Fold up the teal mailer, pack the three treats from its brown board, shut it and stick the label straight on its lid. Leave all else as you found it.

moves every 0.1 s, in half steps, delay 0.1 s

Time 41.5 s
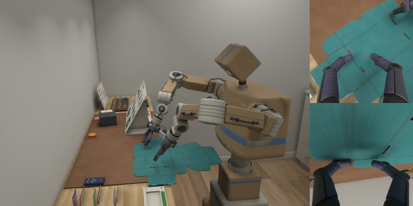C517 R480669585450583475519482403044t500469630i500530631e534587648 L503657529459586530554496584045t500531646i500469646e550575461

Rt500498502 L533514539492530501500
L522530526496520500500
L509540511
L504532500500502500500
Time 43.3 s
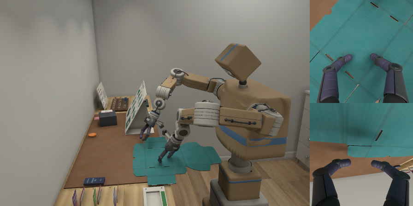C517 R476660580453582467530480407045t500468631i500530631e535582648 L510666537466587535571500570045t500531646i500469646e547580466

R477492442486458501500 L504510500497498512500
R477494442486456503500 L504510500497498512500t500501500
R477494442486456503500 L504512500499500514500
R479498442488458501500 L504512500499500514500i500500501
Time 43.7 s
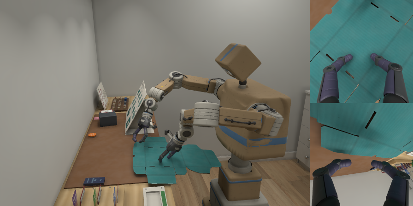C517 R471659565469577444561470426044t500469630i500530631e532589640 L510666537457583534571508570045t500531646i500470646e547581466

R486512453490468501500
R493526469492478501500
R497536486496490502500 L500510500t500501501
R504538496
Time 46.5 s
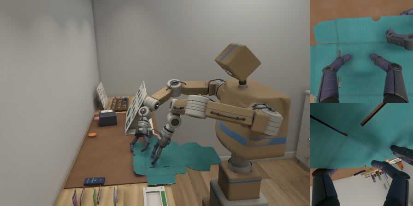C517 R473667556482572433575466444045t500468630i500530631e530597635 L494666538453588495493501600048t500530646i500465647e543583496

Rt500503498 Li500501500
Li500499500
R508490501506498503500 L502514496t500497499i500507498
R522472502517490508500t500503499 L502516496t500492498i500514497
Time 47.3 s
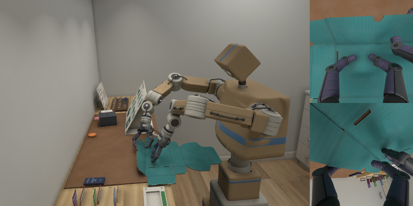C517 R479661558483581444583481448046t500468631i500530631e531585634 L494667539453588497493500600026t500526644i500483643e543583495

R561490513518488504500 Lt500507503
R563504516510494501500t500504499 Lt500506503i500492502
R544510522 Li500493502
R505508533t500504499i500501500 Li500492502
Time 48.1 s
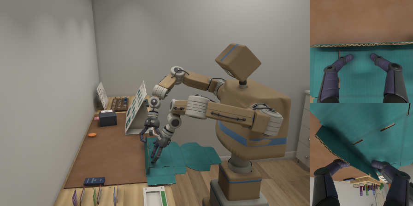C517 R487660568484587453589491454043t500471631i500530631e534578640 L494667538452588497493500600041t500529646i500472646e543583495

R491508557500504500500t500499500
R516504542501510494500 Lt500507503i500490502
R531494517501520486500e509486517
R533486489500534482500 Lt500508502
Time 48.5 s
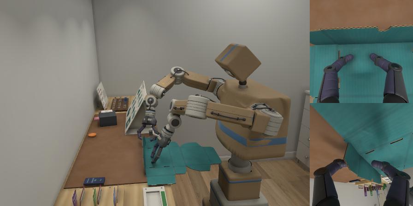C517 R486661580485587454586488450044t500470631i500531631e536578648 L494666538452588496493500600042t500529646i500470647e543583495

R527482470500544478500t500500501 Lt500509502i500492501
R516482459500548478500
R506486454500548478500 Lt500509502
R498490452500550478500t500500499
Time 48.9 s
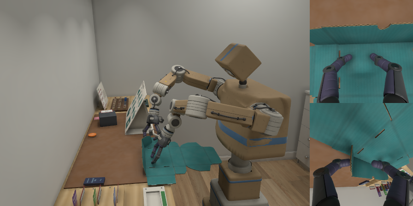C517 R490659575485589458566477428046t500469632i500531631e535577645 L494666538452588496493500600045t500530646i500468647e543583495

R491496449500548480500 Li500494501
R483504444499538486500 Lt500509501i500495501
R479510444499524492500t500501500 Lt500510501
R472518449498512496500 L502518496
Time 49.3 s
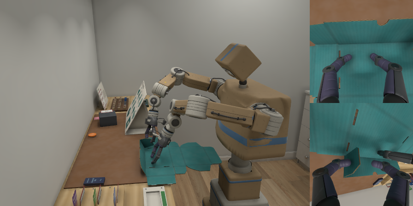C517 R488659563484592463532469410046t500468631i500531631e532580629 L494667538452588496493501600046t500531646i500468647e543583495

R474520459 Lt500509502i500495501
R486512479
R498496500
R506476525496500498500
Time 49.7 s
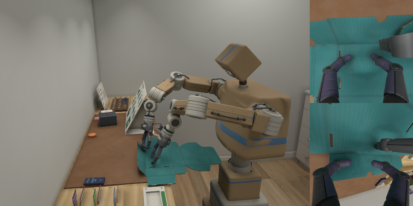C517 R483662556485592463529469410045t500469631i500531631e532583621 L494667538452588496493501600046t500531646i500469646e543583495

R511458539494502495500t500500501
R514452545494502495500e509466553 Li500495502
R514454547495504493500
R515454554491506487500t500500499
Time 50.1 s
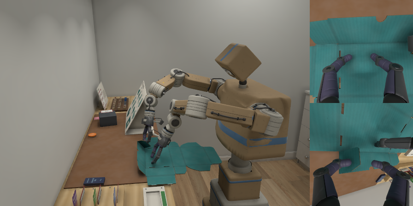C517 R485655563486591460527465410045t500469632i500531631e533578630 L494667538452588496493501600046t500531646i500469646e543583495

R517454560490510481500 L502516498500500496500
R518456568488514477500 L502514498511502489500
R528462565486514479500t500500499 L502510498524504482500t500508502
R558482545485506487500 L502508498530504481500t500500501i500496502
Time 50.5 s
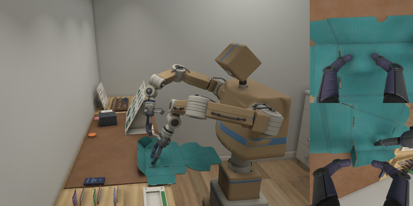C517 R488645576493589454515455412045t500469631i500531631e536575644 L494666538455589499494498600051t500536647i500468646e543583493

R586496524484496497500 L502508498532506481500t500494499
R597504515482492500500 L502508498534506481500t500493498i500499502
R597508515480492498500e543532584 L502508500536506481500i500499503
R595514517475490490500e544540574 L502508502536506481500i500500503
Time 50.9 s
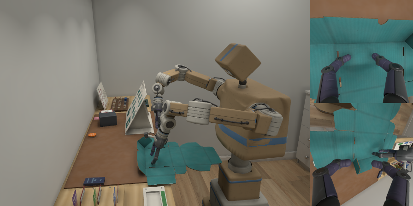C517 R504644583497583444513444418045t500469630i500531631e543579664 L493665538467593518495479598051t500534647i500466646e543584481

R593520518470488481500e544552566 L504508504536506481500t500499500i500501503
R590522522468486477500 L502510504536506481500i500502503
R590524522466486477500 L502508502536506481500
R589526518468488479500 L500506500536506481500
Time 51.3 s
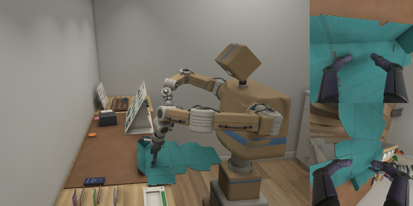C517 R524647587510569428511428432045t500469630i500531631e554589680 L493664538481590540495459591044t500531646i500471646e544589471

R579534513472488481500 L500504500536504481500i500494503
R554546505481492486500 L498504498536504481500i500492503
R528556497489496493500 L498504498534506483500i500491502
R513558493 L498504498534506483500i500489502
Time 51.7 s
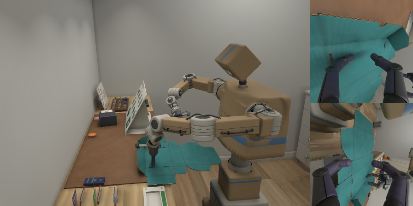C517 R541656589524550417505414449045t500469630i500531631e562601687 L493663538497578563490437577039t500531646i500475647e544597467

R507550493 L500504498529504485500i500488502
R503528494 L502506500519502492500i500487502
L504506502i500486501
Li500485501
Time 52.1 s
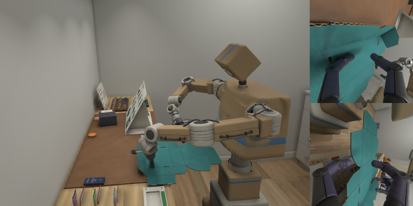C517 R542665588525549416505413451045t500469630i500531631e560604686 L492662537504567574486427567040t500531646i500475647e544600468

L506508503502500498500i500485501
Li500485501
Li500484501
Li500483501
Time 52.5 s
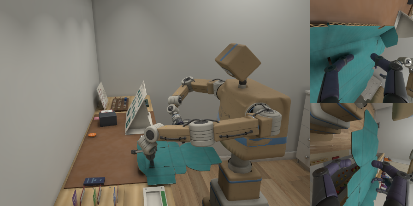C517 R542665588525549416505413451045t500469630i500531631e560604686 L492662538505567574486427567042t500531646i500473646e544600468

hold
Li500482501
hold
Li500482501
Li500481501
hold
R502498496 Li500480501
R501512492 L506512499
R501530484e478510482 L506514499i500480502
R503526466 Li500479502
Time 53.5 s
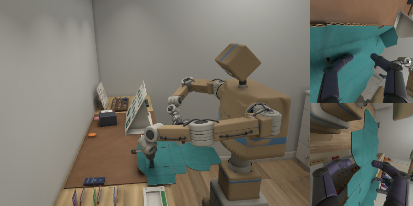C517 R542666587525549416505413451045t500469630i500531631e559605685 L492662538504567574486427567042t500531646i500472646e544600468

R503510448500500500500 Li500478502
R506500438 L506514499
R506496434 Li500477502
R502476454503506492500 Li500476502
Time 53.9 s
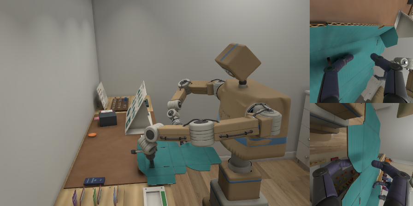C517 R542670576525549416505413451045t500469630i500531631e551608677 L492662538505567574486427567042t500531646i500473646e544600469

R500450480506512482500
R490436495508516475500 Li500475501
R480434498511518467500 Li500474501
R472438496511520465500
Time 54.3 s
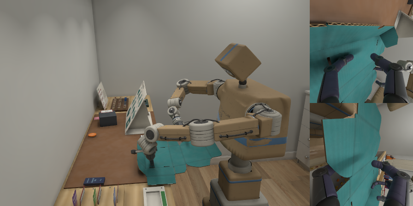C517 R541662572525549416491415448046t500468630i500531631e550606677 L492662538505567574486427567042t500531646i500473646e544600468

R464440495511522465500e489468491 Li500473501
R456446496511526467500t500503499 Li500472501
R450452498511530471500
R448460497508534473500t500504499 L506516499i500471501
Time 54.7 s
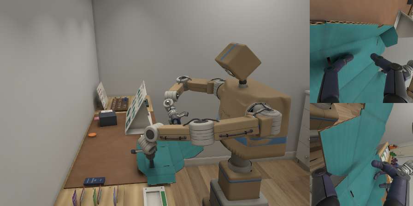C517 R532649571522550416458428446047t500467631i500531631e549599676 L492662538504567574486427567042t500531646i500473646e544600469

R444466499508536473500t500504498
R440474501508540473500t500505498 Li500470501
R440482501506540474500
R440490501504540474500 L505514494i500469501
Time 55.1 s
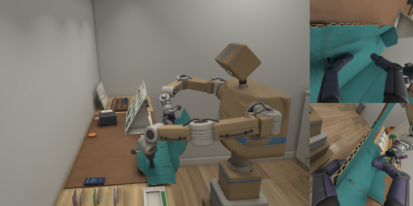C517 R519643571509551415430442458045t500469630i500531631e549597675 L492662538504567574486427567042t500531646i500472646e544600469

R438496502503538472500 L501514488i500469500
R438504502501536472500 L498514482i500468500
R438512502501534472500e485504483 L496514476
R440518501500532472500 L494514473i500467500
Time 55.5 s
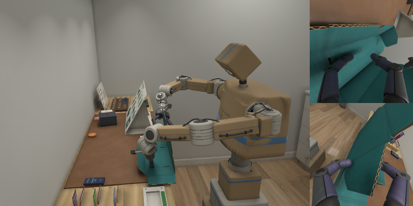C517 R507642572498551414413457477044t500470630i500531631e547598674 L491662537505566575486426566042t500531646i500473646e543600469

R442524501498528474500 L494512473i500466500
R480510500499510492500t500501500 L496512480
R528486499501488514500 Li500465499
R560474503501474528500 Li500464499
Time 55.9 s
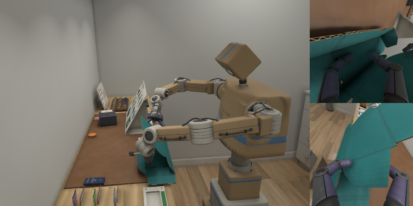C517 R496646573492552415404473493043t500471629i500531631e545600670 L490662534505566575486426566042t500531646i500473647e543599470

R567478512503468530500t500499500 Li500464499
R564486528501466528500 Li500464499
R559492541499464528500t500499500 Li500464499
R548502550508464525500 Li500464499
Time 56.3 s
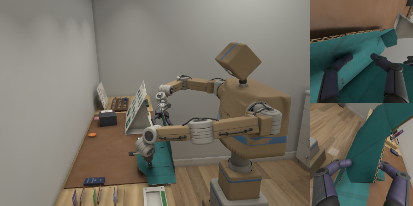C517 R511642577500552414418452470044t500470630i500531631e552597679 L490662533505566575486426566043t500531646i500471647e543599470

R534512549520464524500t500500501 Li500463499
R519520540530468523500t500500501e491456485
R505528529538472520500 Li500463498
R500530524544474520500
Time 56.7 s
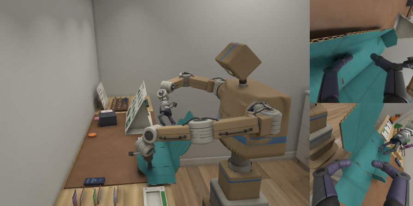C517 R516645587509563423435445448045t500469630i500531631e552592679 L490662533505566575486426566044t500531646i500471647e543599470

R498528522544474520500
R499518516533482515500 L505516494
R499506506 Li500463498
hold
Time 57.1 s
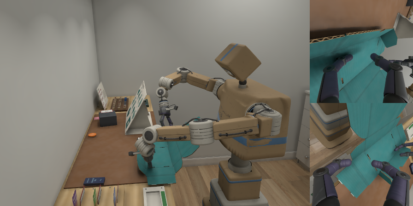C517 R516652592511583445452456424045t500469631i500531631e547583671 L490662533505566575486426566044t500531646i500471646e543599469

R502498498502500500500 Li500462498
hold
R502498496
R507516495500498496500 Li500462498
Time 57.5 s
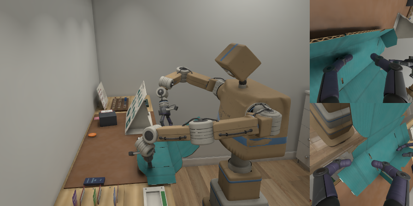C517 R516652593510584447453457423045t500469631i500531631e546583670 L490662533505566575486426566044t500531646i500470646e543599469

R513540489501494492500 L505514494
R515554487501492490500
R515558487501490488500 Li500461498
R512540479501494492500
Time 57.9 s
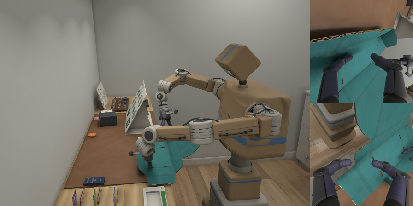C517 R518660591517584448454460421045t500469631i500531631e543587667 L490662534505566575486426566044t500531646i500470646e543599469

R509514467
R506500460500500500500e484498474
R504496460
R491482469500494504500
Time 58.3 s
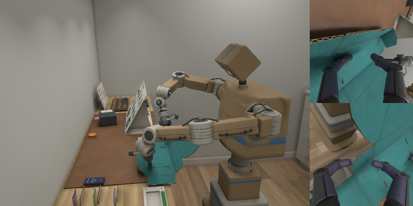C517 R520665585522583449454462420045t500469631i500531631e540589662 L490662534505566575486426566045t500531646i500470646e543599469

R474466480497486508500 Li500462498
R468456475495482512500
R475456462493480513500t500500499
R489466449495480514500
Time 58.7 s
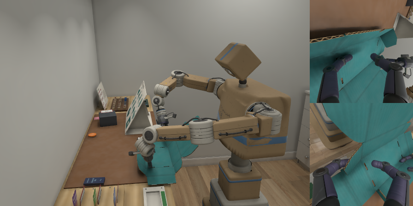C517 R515660580522583449463458417046t500468631i500531631e537586656 L489662534505566575486426566045t500531646i500470647e543599469

R501480442495480514500
R512496439495480512500
R521510442495484510500t500502499
R527522446497490508500
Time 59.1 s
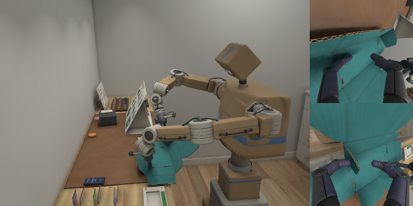C517 R514656568522583449481452414046t500468630i500531631e534583647 L490662534505566575486426566045t500531646i500470647e543599469

R526532456498496504500e492516473
R519524472e496512482
Re499510492 Li500463498
R495482512t500500501
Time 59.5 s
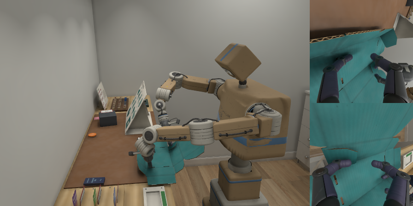C517 R519661559522583449487450414045t500469629i500531631e532586641 L490662533505566575486426566045t500531646i500470647e543599469

R483460533
R474446544
R472442546
R475448558499500508500
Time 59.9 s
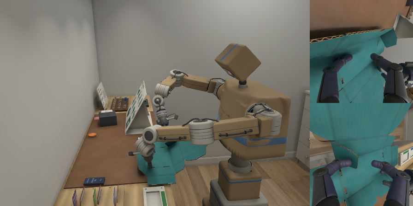C517 R515654565521583448487450415045t500469630i500531631e534582645 L490662534505566575486426566045t500531646i500470646e543599469

R477458576498500518500
R482478591496502522500e541482582
R487502595496506522500 Li500463499
R492526594498510518500
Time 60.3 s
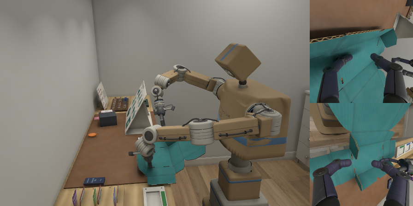C517 R510646581512584446491447416045t500469630i500531631e541577659 L490662534505566575486426566045t500531646i500470646e543599469

R496548588499512514500
R498560584499514510500
R499560580501516510500
R501540556501512508500
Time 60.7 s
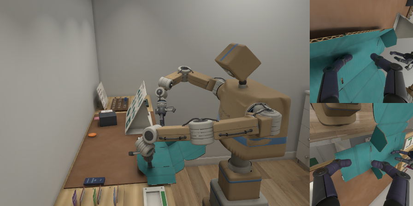C517 R508657603496583444489444418045t500469630i500531631e553586679 L489662534505566575486426566045t500531646i500470647e543599469

R502516520
hold
hold
R502516498
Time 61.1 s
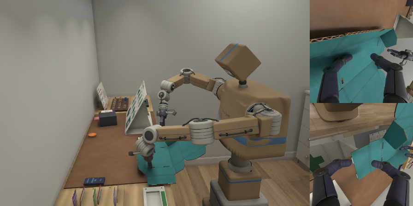C517 R508661608492583445488444418045t500469630i500531631e555587681 L490662533505566575486426566045t500531646i500470647e543599469

R502536498
R504546498
R504542496e491516491
R503526484e487506489
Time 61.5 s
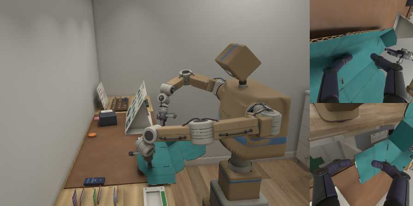C517 R508668608492583445488444418045t500469630i500531631e554591680 L489662533505566575486426566045t500531646i500470647e543599469

R505506470
R505498464
R503490464
R502464474
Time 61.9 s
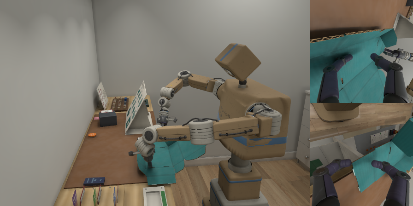C517 R509672603492583445488444418045t500469630i500531631e551591678 L490662533505566575486426566045t500531646i500470647e543599469

R501436484
R499426484
R498426478
R497426468
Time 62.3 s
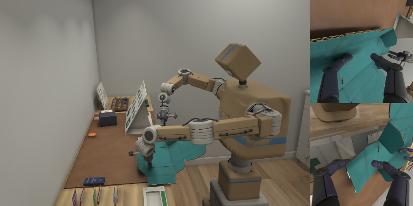C517 R508659598492583445488444418045t500469630i500531631e551585676 L489662533505566575486426566045t500531646i500470647e543599469

R498432460e488460473
R498440450t500500499
R499444442
R502454436
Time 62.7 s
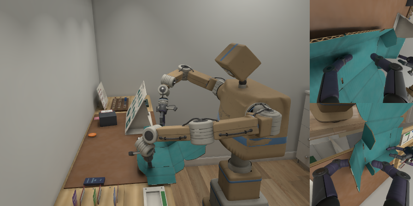C517 R507647591492583445488444418046t500468630i500531631e549579671 L489662533505566575486426566045t500531646i500470647e543599469

R504464432496500500500
R506476428490500499500t500501500
R509486426484498499500t500502500
R509498424478496498500e480522478
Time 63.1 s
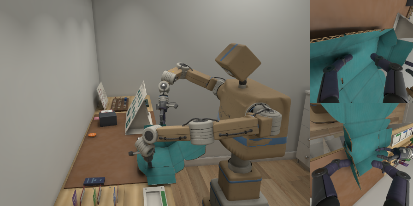C517 R508639574493581441487441420046t500468630i500531631e543576661 L489662533505566575486426566045t500531646i500470647e543599469

R509512426474496498500
R508524432472496499500
R507528442474498500500
R504496482492500499500
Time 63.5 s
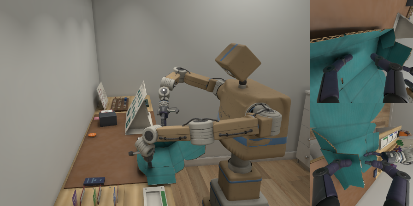C517 R509641561496570429489429431044t500470629i500531631e539583659 L489662533505566575486426566045t500531646i500470647e543599469

R500458524514502501500t500499501
R498438542522502504500
R498434548524502506500t500499501
R494440562528498519500e532428507
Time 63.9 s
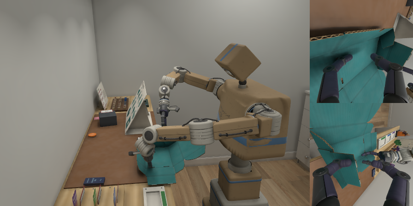C517 R509634564494574433489433427045t500469630i500531631e542575660 L489662533505566575486426566045t500531646i500470647e543599469

R493450576533492531500e539430512
R494454584535490535500e543440516
R495458582535490535500e543448514
R496474550522494522500e528466506 Li500463498
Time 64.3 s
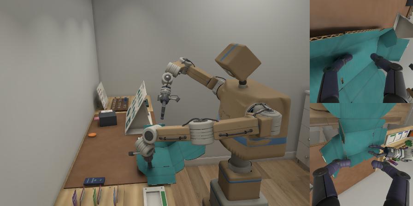C517 R507624580479584450506450413045t500469631i500531631e551563663 L489662533505566575486426566045t500531646i500470647e543599469

R498490518509498507500t500500499
hold
hold
Rt500500501
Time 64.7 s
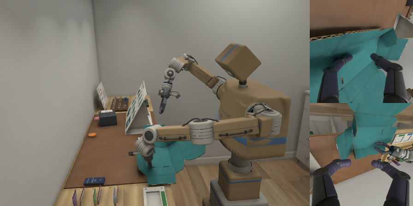C517 R506622585475586455511457411045t500469630i500531631e552561663 L489662533505566575486426566045t500531646i500470647e543599469

Rt500495506i500505506
Rt500482514i500518514
Rt500471515i500533515
Rt500467509i500535509
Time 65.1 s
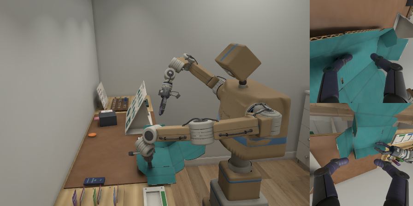C517 R506622585475586456511457410070t500456641i500543641e552561663 L489662533505566575486426566045t500531646i500470647e543599469

Rt500479503
Rt500487499i500511499
Rt500494499i500503500
Ri500501500
